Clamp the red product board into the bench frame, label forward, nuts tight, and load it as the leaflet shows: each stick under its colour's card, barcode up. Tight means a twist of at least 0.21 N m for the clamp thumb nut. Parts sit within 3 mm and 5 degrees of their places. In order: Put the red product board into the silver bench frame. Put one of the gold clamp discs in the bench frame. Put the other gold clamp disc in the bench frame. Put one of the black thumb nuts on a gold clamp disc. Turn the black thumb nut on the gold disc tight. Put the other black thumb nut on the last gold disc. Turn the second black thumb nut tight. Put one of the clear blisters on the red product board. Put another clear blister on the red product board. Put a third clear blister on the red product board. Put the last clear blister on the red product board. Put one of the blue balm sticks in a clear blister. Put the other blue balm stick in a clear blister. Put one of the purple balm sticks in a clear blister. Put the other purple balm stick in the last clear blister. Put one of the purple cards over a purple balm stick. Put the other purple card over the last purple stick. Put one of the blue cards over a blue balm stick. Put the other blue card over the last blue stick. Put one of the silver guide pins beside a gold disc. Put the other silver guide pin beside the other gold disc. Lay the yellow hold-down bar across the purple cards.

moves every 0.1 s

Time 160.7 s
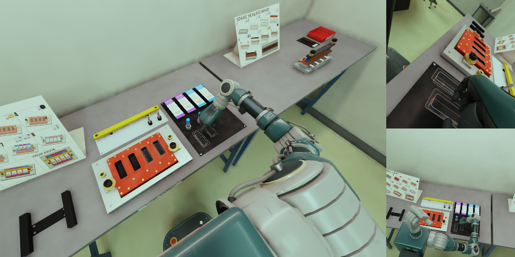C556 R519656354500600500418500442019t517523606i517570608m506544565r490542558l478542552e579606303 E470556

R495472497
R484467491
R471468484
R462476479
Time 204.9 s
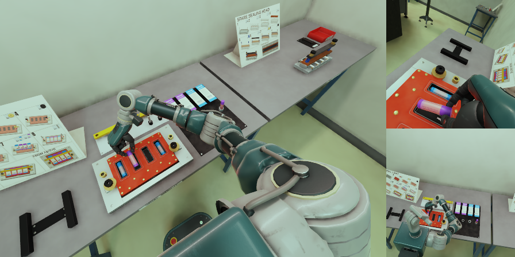C556 R434644318516596477419500442005t515532624i516560626m507545562r490543555l478542551e520606319 E470556

R500500499501500500500
hold
R499500498
R498506499499500499500
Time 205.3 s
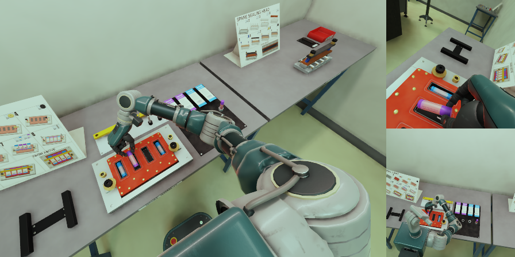C556 R434644318516596478419500442005t515532624i516560626m507545562r490543555l478542551e520606319 E470556

R498513499498500499500
R499514499
R500511499
R500509498
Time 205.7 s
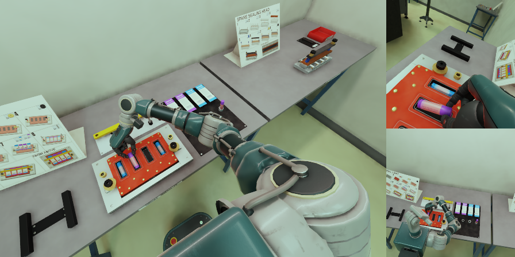C556 R433650318517596476419500442005t515532624i516560626m507545562r490543555l478542551e519607317 E470556

R500509498t502510497i502489496
Rt501503499i501496499
Rt500499500i500501500
Rt500499500i500502500
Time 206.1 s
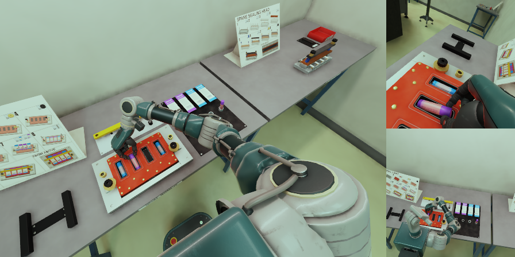C556 R433652318517596476419500442007t515531624i516560626m507545562r490543555l478542551e519608317 E470556

Rt500499500i499502500
Rt500498500i499502500
Rt500495500i499506500m500500502r500499501l500499501
Rt500496500r500499502
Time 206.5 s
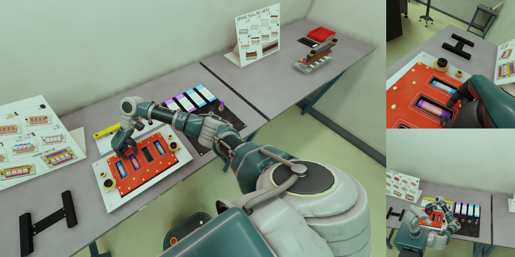C556 R433652318517596476419500442011t515528624i515564626m507545563r490543556l478542551e519608317 E470556

Rt500498500m500500505r500498506l501498505
Rm500497506r500499504l501499503
Ri500500499m500499507r500499507l501499506
hold
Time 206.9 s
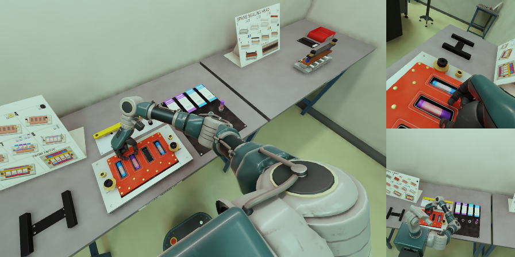C556 R433652318517596476419500442014t515526624i515568626m507542570r490541562l479540556e519608317 E470556

Ri500499500m499501504r500499504l500499504
Rr500500502
Rm500500502r500500501
hold
R499494498
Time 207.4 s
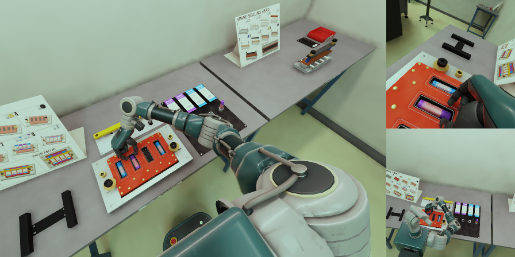C556 R433652318517596476419500442014t515526624i515568626m506543574r490540566l478539559e519608317 E470556

R502489500t500497500i500502500
R515488508504500503500
R529491517509500506500
R540494523511501507500e548497507
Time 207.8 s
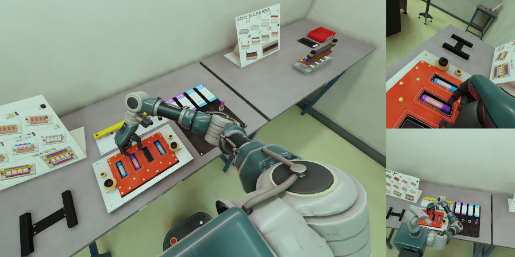C556 R440648322513598483419500442018t515524624i515570626m507543574r490540566l478539559e527608319 E470556

R543495526511500508500
R544495527511500508500
R543496526511500507500
R543496526511500507500
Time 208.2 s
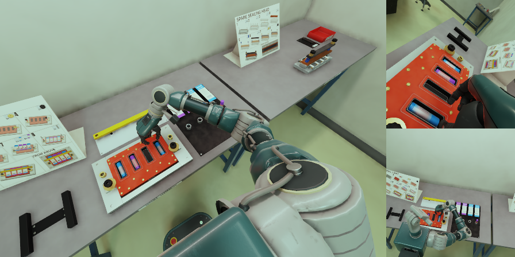C556 R458646335501600499418500442018t515523624i515570626m507543574r490540566l478539559e549606319 E470556

R544496527511500508500
R545496527511500508500
R544497527510500507500
R544497527510500507500
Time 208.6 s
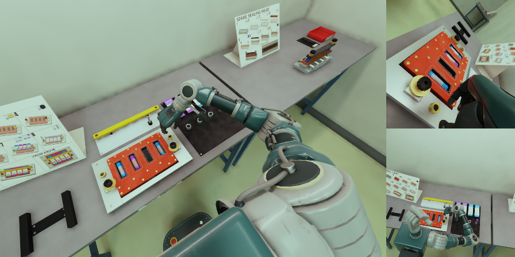C556 R477644348489598516418500442018t515523624i515570626m507543574r490540566l478539559e569601315 E470556

R544497527511500507500
R544497527511500507500
R544497527511500507500
R544497527511500507500
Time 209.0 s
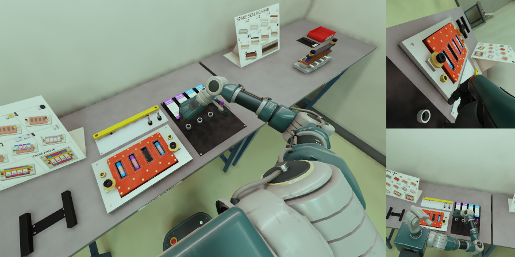C556 R496643361478592531419500442018t515523624i515570626m507543574r490540566l478539559e585594309 E470556

R544497527511500507500
R544497527511500508500e522486487
R544498527511501508500
R544498527511501507500
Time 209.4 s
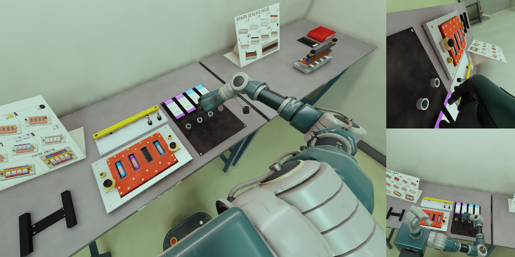C556 R514641374467583546418499442018t515523624i515570626m507543574r490540566l478539559e594588303 E470556

R544498526512500507500
R544498526512500507500
R542499526512500507500
R536499522511500507500
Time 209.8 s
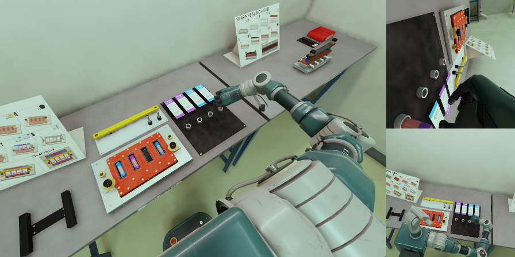C556 R533639387458569559418500442018t515523624i515570626m507543574r490540566l478539559e596590299 E470556

R527500516509500506500e494508501
R514500508
R504499502
hold
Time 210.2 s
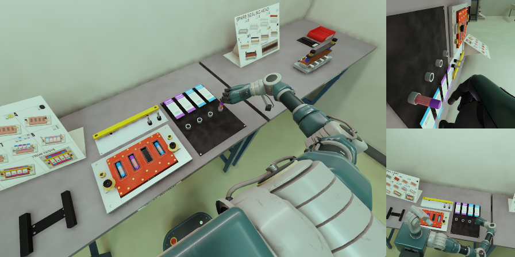C556 R541640392454562564419500442018t515523624i515570626m507543574r490540566l478539559e594593299 E470556

hold
R496507497
R492514496
R493516497
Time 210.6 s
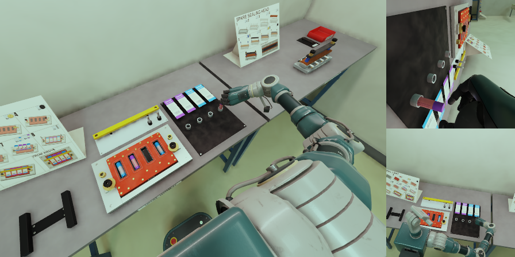C556 R539643391454562564418500442018t515523624i515570626m507543574r490540566l478539559e593594299 E470556

R497513498
R499507498
hold
hold
Rt500503500i500496500
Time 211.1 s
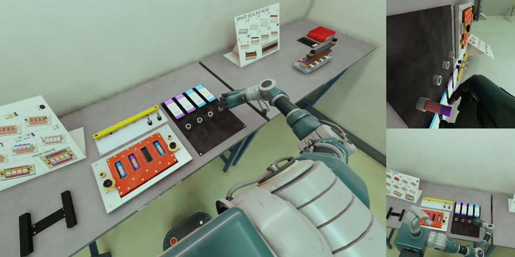C556 R538647391454562564418500442018t515523624i515570626m507543574r490540566l478539559e592597299 E470556

Rt500505500i500494500
Ri500494500
Rt500504500i501493499
Rt500504500i501493500
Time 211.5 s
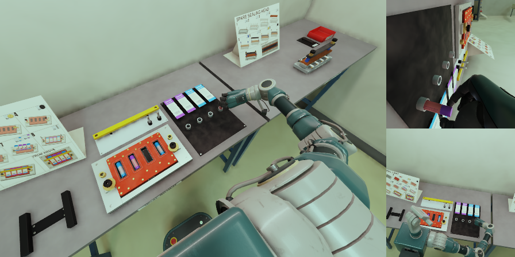C556 R539647391455562564418500442010t515528624i515563626m507543574r490540566l478539559e592597299 E470556

hold
Rt500501500i500499500
Rt500504499i500495498
Rt501510497i502490496m500500497r500500497l501501498
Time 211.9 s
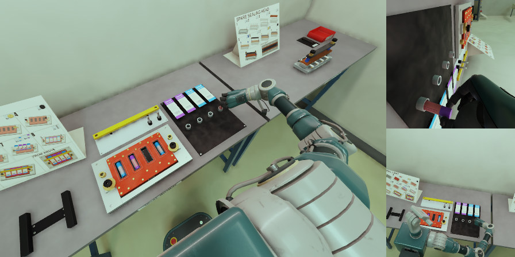C556 R539647391455562564418500442007t515529624i516560626m507543574r490540566l478539559e592597299 E470556

Rt501514496i502486495
Rm500500497r500500497l501501497
Rt501514496m500500497r500500497
Rm500500497l500500498
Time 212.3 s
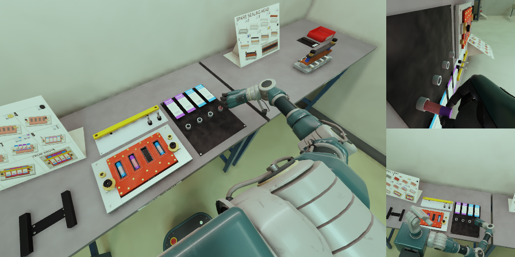C556 R539647391455562564418500442005t515531624i516558625m507544570r490540562l479540556e592597299 E470556

Rm500500497r500500497l500500498
hold
R500498498m500500497r500501497l500501498
R500495498
R500492499m500500497r500501497l500501498
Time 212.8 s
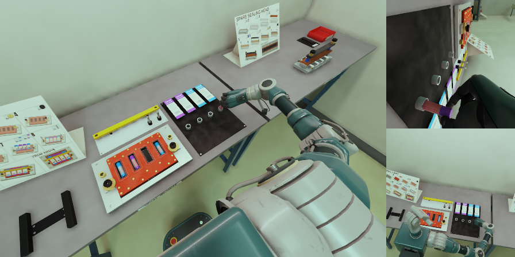C556 R539645391455562564418500442005t515531624i516558625m507544566r490541558l478541553e592596298 E470556

R499489499
R498486498m500501498r500501498l500501498
R492481493498500498500
R483478487495500496500
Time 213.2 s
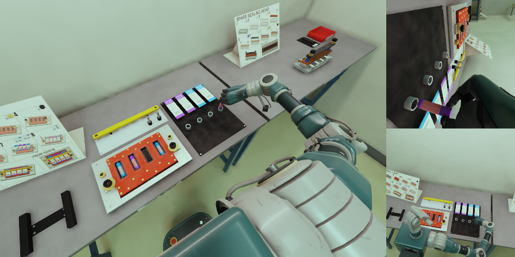C556 R536639390456564563418500442006t515531624i516558625m507545564r490542556l478542551e594593298 E470556

R470480480491500494500e509479506
R459484474488500492500
R455488471487500491500
R454491469487499491500
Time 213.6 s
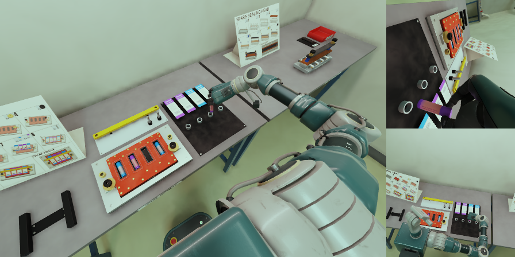C556 R519634378465579550418501442006t515531624i516558625m507545563r490542556l478542551e597585302 E470556

R454493469487499491500
R453495469487500492500
R453496470487500492500
R454496469487500491500
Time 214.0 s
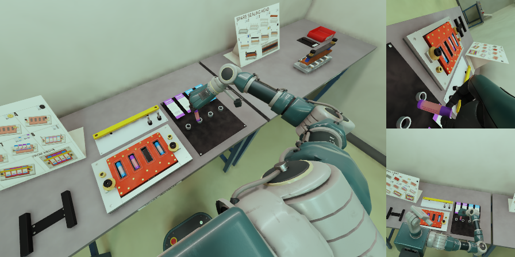C556 R500632365477591533419500442006t515531624i516558625m507545563r490542556l478542551e589588309 E470556

R454497469487500491500
R453498469487500492500
R453499470487500492500
R454499470487500491500e458510518
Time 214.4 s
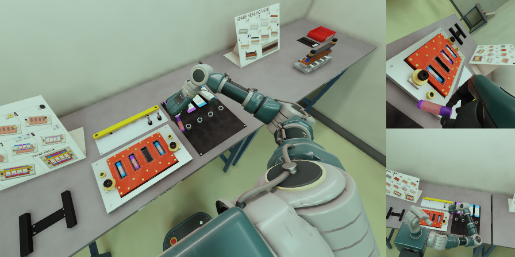C556 R481632351490598514419500442006t515531624i516558625m507545563r490542556l478542551e573595317 E470556

R454501470488500491500
R454502469488500491500
R454504469487500491500
R455505470487500491500
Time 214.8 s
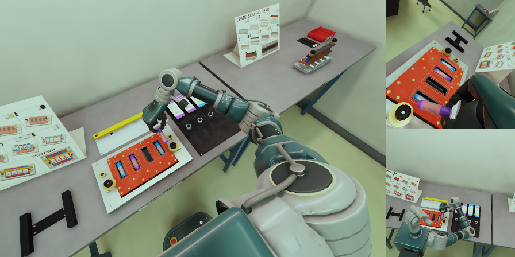C556 R461634338504600495419500442006t515531624i516558625m507545563r490542556l478542551e552599323 E470556

R455509471487500491500
R458514472488500492500
R469521479491500494500
R482523487494500496500
